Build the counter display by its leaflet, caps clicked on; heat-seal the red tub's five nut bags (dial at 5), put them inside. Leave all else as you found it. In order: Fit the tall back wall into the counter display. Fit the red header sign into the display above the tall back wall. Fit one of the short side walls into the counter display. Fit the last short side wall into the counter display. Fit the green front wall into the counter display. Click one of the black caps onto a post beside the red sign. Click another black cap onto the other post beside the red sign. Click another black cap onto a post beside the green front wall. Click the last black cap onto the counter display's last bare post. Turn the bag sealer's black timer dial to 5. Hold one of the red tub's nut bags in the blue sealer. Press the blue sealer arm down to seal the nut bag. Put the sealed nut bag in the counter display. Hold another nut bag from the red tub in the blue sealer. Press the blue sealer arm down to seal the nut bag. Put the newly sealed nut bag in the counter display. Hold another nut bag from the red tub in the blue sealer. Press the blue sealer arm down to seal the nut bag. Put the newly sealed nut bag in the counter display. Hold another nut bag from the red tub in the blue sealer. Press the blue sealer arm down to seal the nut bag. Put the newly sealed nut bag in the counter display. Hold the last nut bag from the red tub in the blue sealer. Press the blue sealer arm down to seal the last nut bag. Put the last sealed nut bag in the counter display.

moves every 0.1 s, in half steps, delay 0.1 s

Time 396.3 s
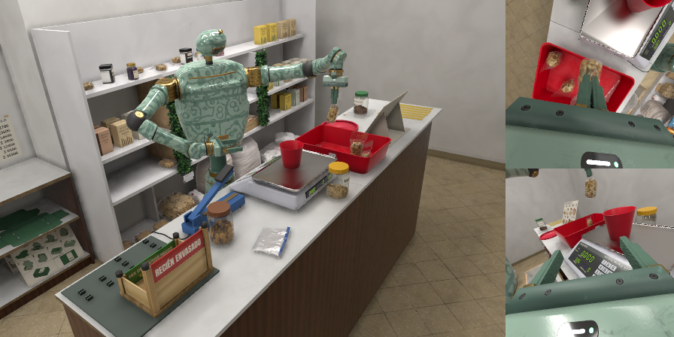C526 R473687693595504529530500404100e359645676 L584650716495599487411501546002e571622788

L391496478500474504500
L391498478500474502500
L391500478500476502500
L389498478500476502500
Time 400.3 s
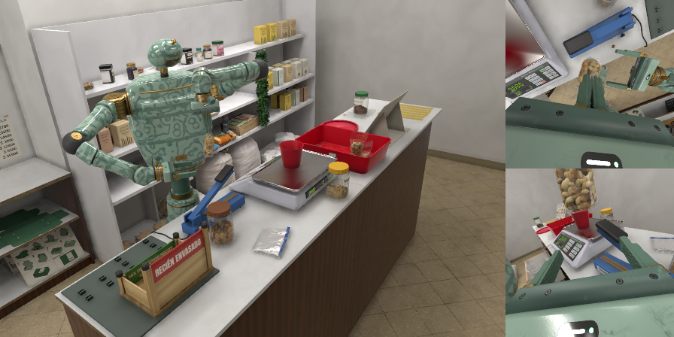C526 R423687631596504529529500404100e309645615 L442649634504599487403500475002e497599687

B514476500
B510482500
B506489500
hold
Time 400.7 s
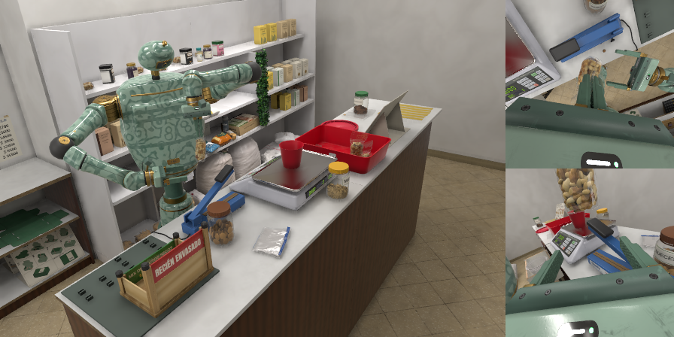C526 R417687623596504529529500404100e304645608 L436649627504599487403500475002e491599679

hold
hold
hold
hold
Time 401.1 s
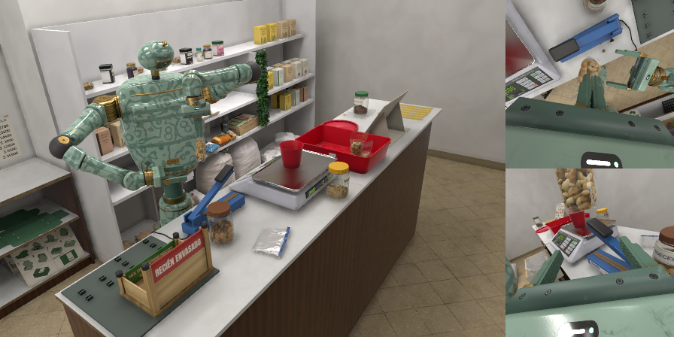C526 R417687624596504529529500404100e304645608 L437649627503599487403500475002e491599679

hold
hold
hold
hold
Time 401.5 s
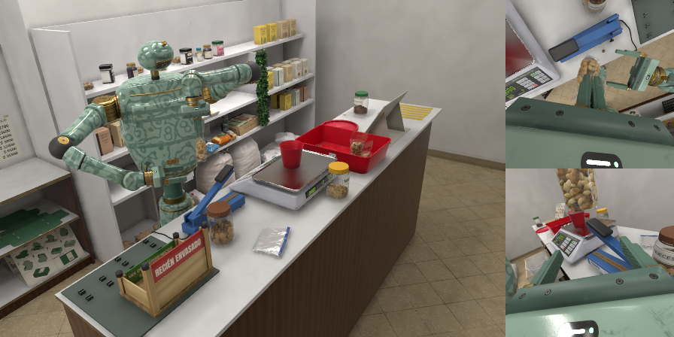C526 R417687624596504529529500404100e304645608 L437649627503599487403500475002e491599679

R506500494 L494524500500498500500
R511498489 L488552497
R509498490 L482576495500496500500
L482584495500494502500
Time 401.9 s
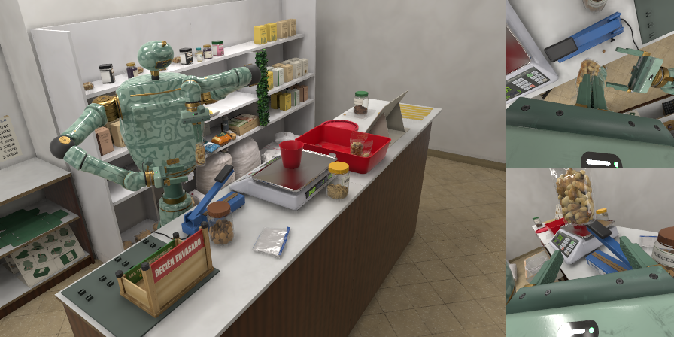C526 R419687622596504529529500404100e305645607 L435659627504599487404501473002e491603676

L482574497500494502500
L486550499
L494524500
L498508500498500500500
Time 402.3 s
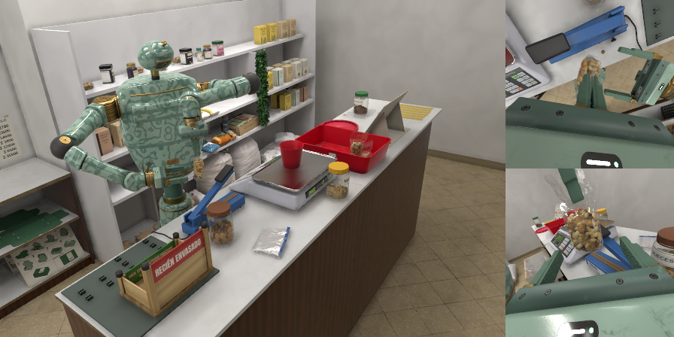C526 R419687622596504529529500404100e305645607 L432671626504599487404500471002e490609672

hold
L500498502
hold
hold
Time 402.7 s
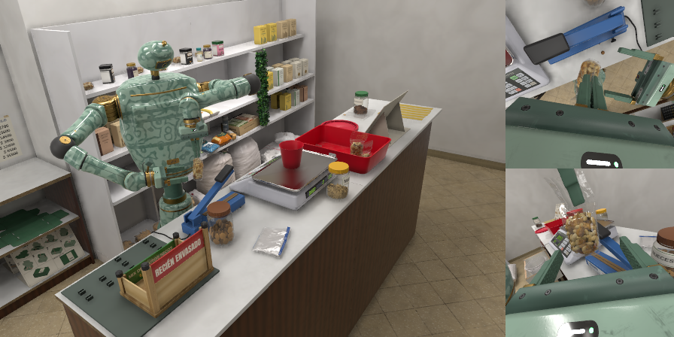C526 R419687622596504529529500404100e305645607 L432671626504599487404500471002e490609672

hold
hold
hold
hold
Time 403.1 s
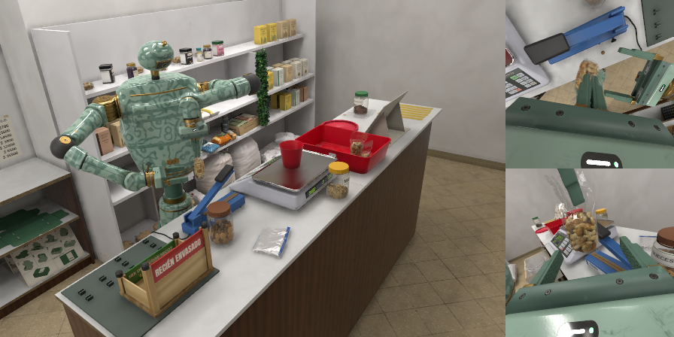C526 R419687622596504529529500404100e305645607 L432671626504599487404500471002e490609672

hold
hold
hold
hold
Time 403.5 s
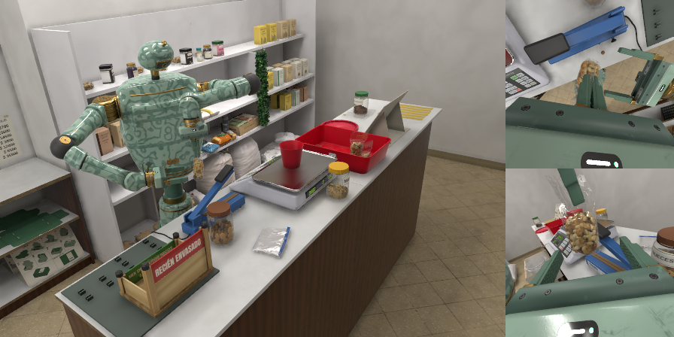C526 R419687622596504529529500404100e305645607 L432671626504599487404500470002e490609672

hold
hold
hold
hold
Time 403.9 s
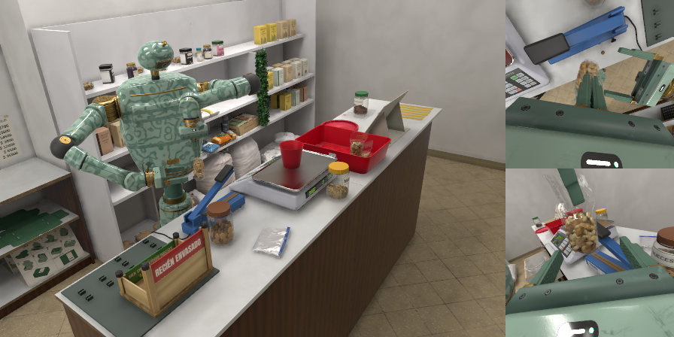C526 R419687622596504529529500404100e305645607 L432671626504599487404500471002e490609672

hold
hold
hold
hold
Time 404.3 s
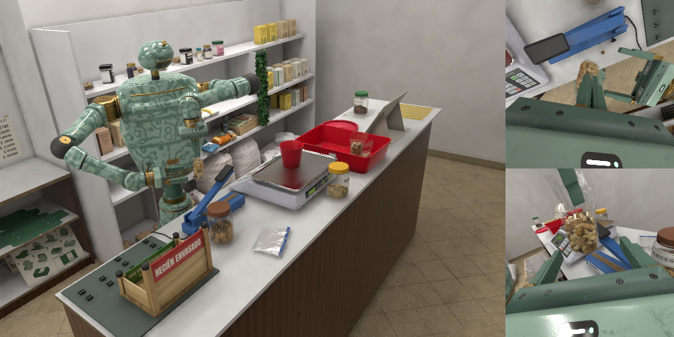C526 R419687622596504529529500404100e305645607 L432671626504599487404500471002e490609672

hold
hold
hold
hold
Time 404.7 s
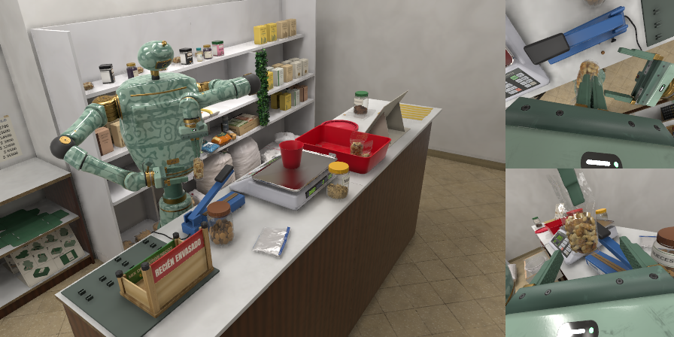C526 R419687622596504529529500404100e305645607 L432671626504599487404500471002e490609672

hold
hold
hold
hold
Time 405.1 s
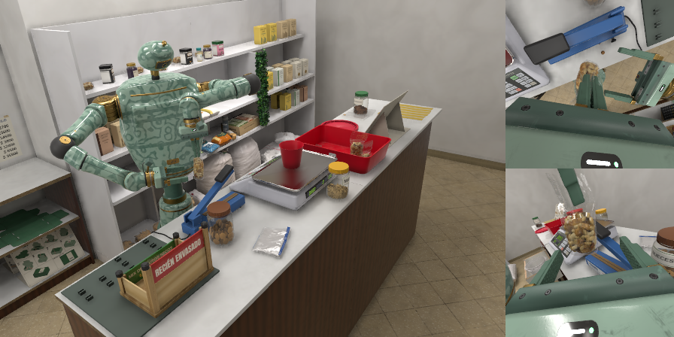C526 R419687622596504529529500404100e305645607 L432671626504599487404500471002e490609672

hold
hold
hold
hold
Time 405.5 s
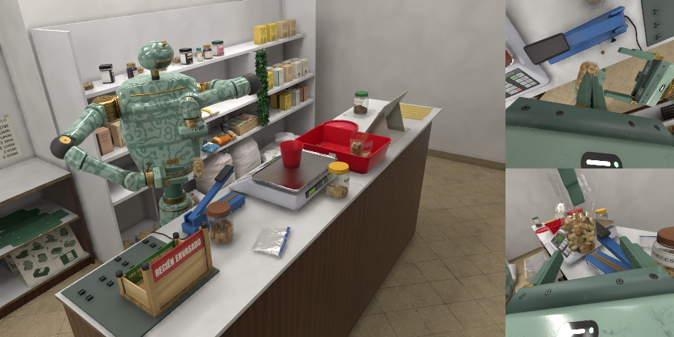C526 R419687622596504529529500404100e305645607 L432671626504599487404500471002e490609672

hold
hold
hold
hold
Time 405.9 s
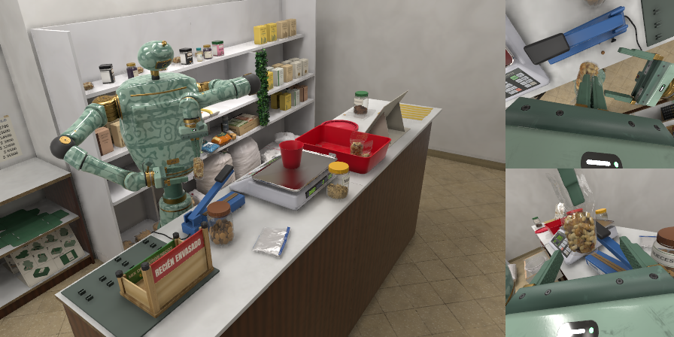C526 R419687622596504529529500404100e305645607 L432671626504599487404500471002e490609672

hold
hold
hold
hold
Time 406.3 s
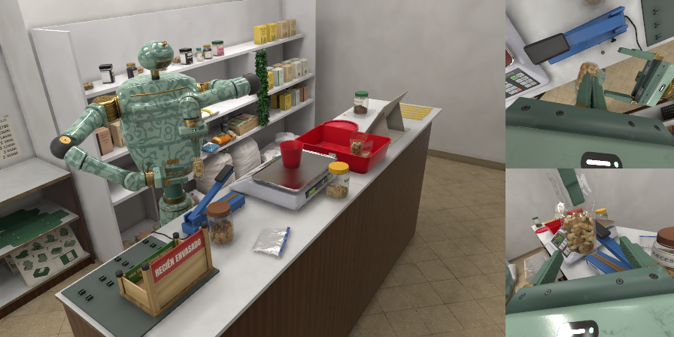C526 R419687622596504529529500404100e305645607 L432671626504599487404500471002e490609672

hold
hold
hold
hold
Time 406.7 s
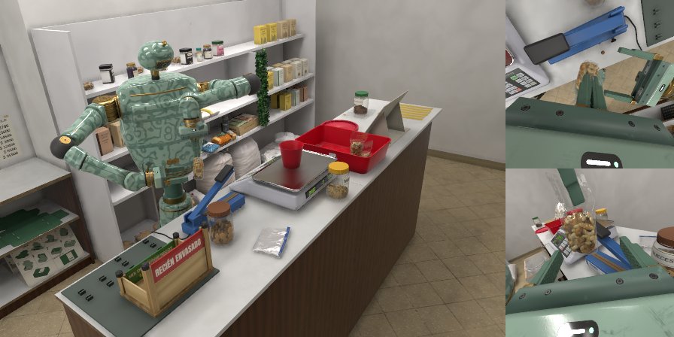C526 R419687622596504529529500404100e305645607 L432671626504599487404500471002e490609672

hold
hold
hold
hold
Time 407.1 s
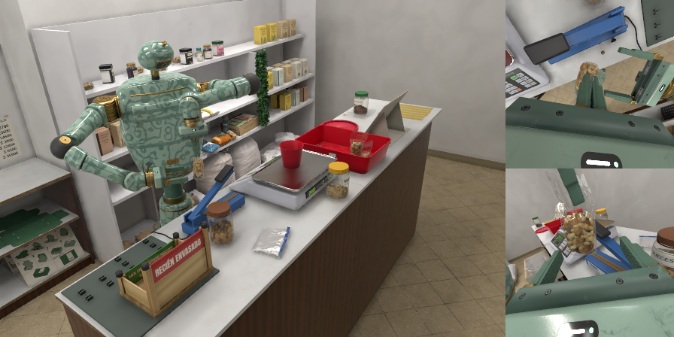C526 R419687622596504529529500404100e305645607 L432671626504599487404500471002e490609672

hold
hold
hold
hold
